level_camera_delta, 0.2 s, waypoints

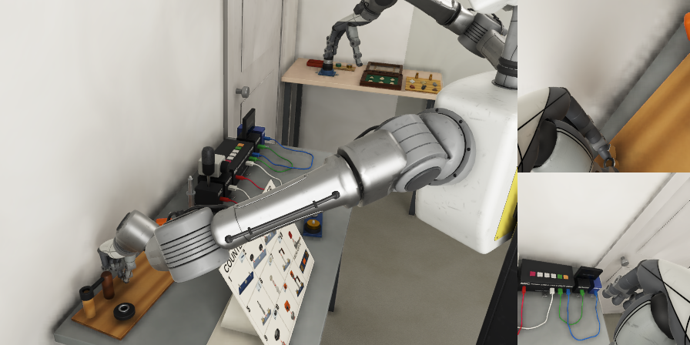R 261 379 1430, 0 100 0, -59 0 80, 104, tips 9 -10 133, 25 112 135, 7 113 135, -11 113 131. L -330 849 984, 0 100 0, 77 1 -64, 3, tips 16 -35 134, 18 -62 135, 7 -48 72, -11 -44 63. Base. Camera 1703, 1 48 88, 100 -3 0

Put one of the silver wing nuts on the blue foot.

R500500500500500500500 L516466511500506500497t501489496i502511496m500500497r500500498 B500500500
